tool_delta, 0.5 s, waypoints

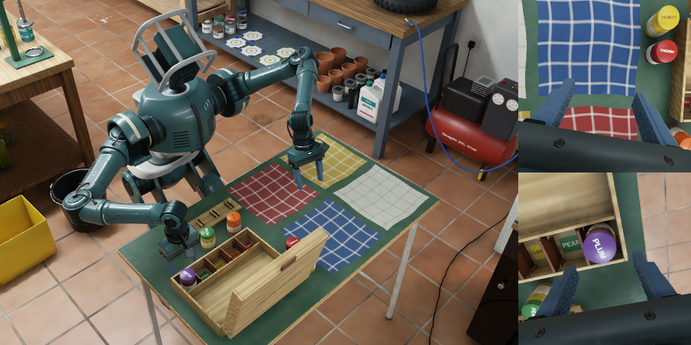R -228 1215 999, 1 100 1, -74 1 -67, 66. L 163 1136 1276, 17 94 -29, -86 0 -51, 70. Base. Camera 1333, 0 65 76, 100 0 0

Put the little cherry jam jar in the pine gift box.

R413520482499500518500 L540621587498501505500 B500500500
